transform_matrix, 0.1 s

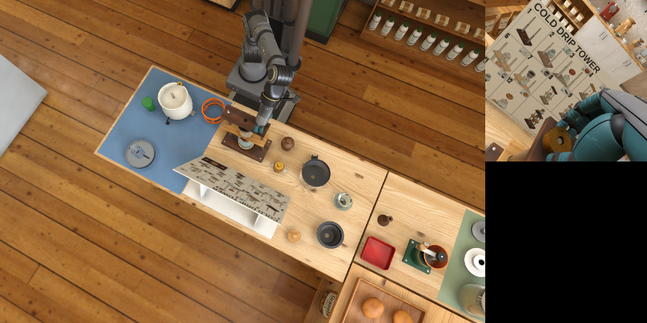R 438 232 271, 0 0 -100, 99 -11 0, 24, tips 9 20 104, 18 57 106, 3 55 105. Base. Camera 848 397 1346, -23 -15 -96, -46 89 -3
matrix: 0.109 0.994 0.002 0.438 0.994 -0.109 0.000 0.232 0.000 0.002 -1.000 0.271; gripper: 0.024; thumb: 0.009 0.020 0.104; index: 0.018 0.057 0.106; middle: 0.003 0.055 0.105
base: 0.000 0.000 0.000

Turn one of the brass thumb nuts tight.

matrix: 0.115 0.993 0.002 0.437 0.993 -0.115 -0.001 0.232 -0.001 0.002 -1.000 0.272; gripper: 0.026; thumb: 0.010 0.019 0.104; index: 0.018 0.059 0.106; middle: 0.003 0.057 0.105
